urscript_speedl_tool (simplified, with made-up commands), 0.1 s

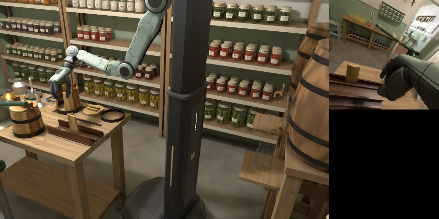R -559 623 1366, 12 98 -18, -66 -6 -75, 25, tips 19 34 148, 31 78 150, 8 78 150, -13 48 80. Base. Camera 837, 1 45 89, 100 -3 0

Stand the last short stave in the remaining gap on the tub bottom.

speedl(in_tool([0.201, 0.071, 0.066, 0.18, 0.33, -0.45]), a=5)
rq_move(199)
set_thumb([0.000, 0.000, 0.000])
set_index([0.000, 0.000, 0.000])
set_middle([0.000, 0.000, 0.000])
set_ring([0.000, 0.000, 0.000])
set_base([0.000, 0.000, 0.00])
